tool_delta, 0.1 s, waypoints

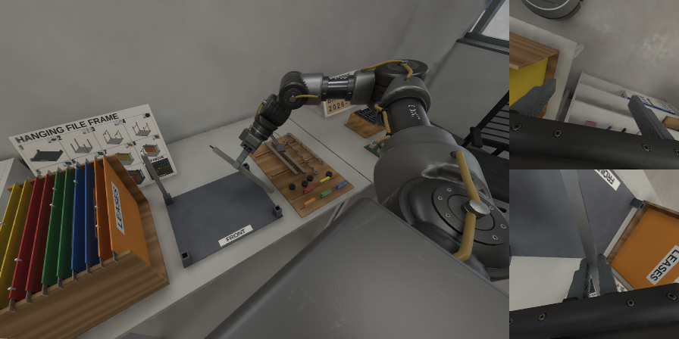R -56 465 459, -57 76 -31, -18 -48 -86, 13. L -569 337 -70, 0 100 0, -79 0 -62, 110. Base. Head -38 47. Camera 639, 0 73 68, 100 0 0

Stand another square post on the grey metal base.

R478640562468457450487 L500500500 B500500500 E503500
